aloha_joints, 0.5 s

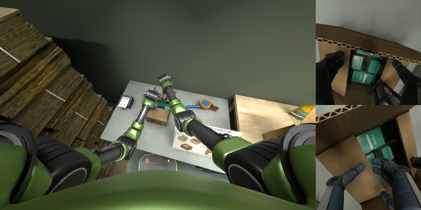R joints -18 34 58 -22 -83 -126, 621 -66 161, -31 9 -95, -74 60 30, 15, tips 0 -16 145, 12 16 146, -12 16 147. L joints -23 11 90 -12 -59 -162, 583 26 169, 6 -2 -100, 99 -14 6, 109, tips 0 63 145, 12 -62 147, -12 -63 146. Torso joints 754. Base. Head 0 60. Camera 101 0 963, 50 0 -87, 0 -100 0
[-0.408, 0.200, 1.574, -0.203, -1.036, -2.834, 0.86, 0.000, 0.063, 0.145, 0.012, -0.062, 0.147, -0.012, -0.063, 0.146, -0.308, 0.588, 1.006, -0.384, -1.455, -2.198, 0.12, 0.000, -0.016, 0.145, 0.012, 0.016, 0.146, -0.012, 0.016, 0.147, 0.754, 0.000, 0.000, 0.000, 0.002, 1.046]

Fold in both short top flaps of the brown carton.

[-0.404, 0.258, 1.406, -0.203, -0.997, -2.822, 0.84, 0.000, 0.064, 0.145, 0.012, -0.061, 0.147, -0.012, -0.058, 0.147, -0.299, 0.618, 0.889, -0.352, -1.403, -2.187, 0.11, 0.000, -0.015, 0.145, 0.012, 0.016, 0.146, -0.012, 0.015, 0.146, 0.754, 0.000, 0.000, 0.000, 0.002, 1.045]
